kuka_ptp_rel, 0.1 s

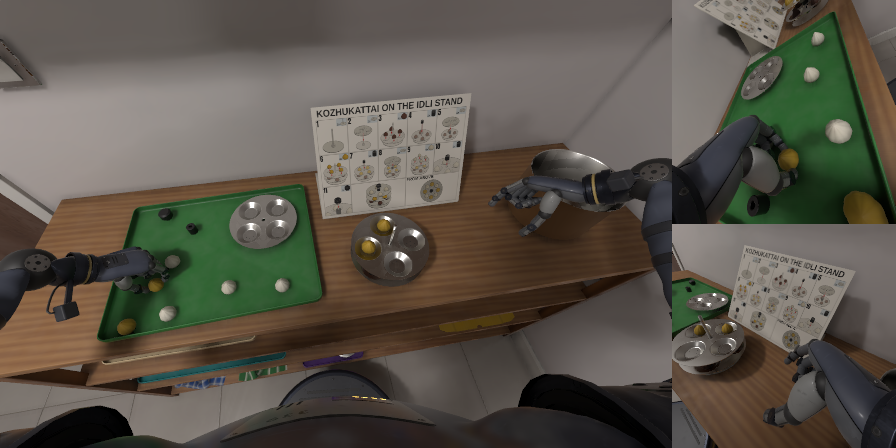R joints 6 55 10 87 95 -81 -20, 463 -419 153, -19 46 -87, 93 38 0, 52, tips 15 1 125, 15 92 126, 6 44 74, -10 40 66, -21 39 60. L joints -13 66 -5 94 98 -52 -63, 406 422 20, 0 0 -100, -60 80 0, 17, tips 15 -24 124, 15 -67 125, 7 -44 70, -10 -40 62, -21 -40 56. Torso joints 801. Base. Head -3 55. Camera 122 -4 642, 57 -3 -82, -6 -100 0

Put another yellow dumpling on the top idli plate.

R: GRIP(52.0)
L: PTP_REL {A1 -0.35, A2 0.76, A3 0.19, A4 2.03, A5 -0.70, A6 0.47, A7 2.29}
L: GRIP(1.7)
L: SET_middle({middle_x 0.0, middle_y 0.0, middle_z -1.6})
